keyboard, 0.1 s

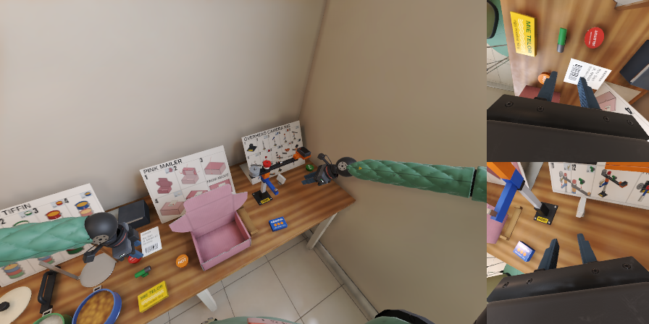R 325 703 604, -60 74 29, 52 8 85, 36. L -401 708 259, 10 99 7, -52 0 86, 40. Base. Camera 865, 0 69 72, 100 0 0

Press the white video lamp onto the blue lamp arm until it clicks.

R> a7 f12 w7 e2 j3 L> a6 f13 s12
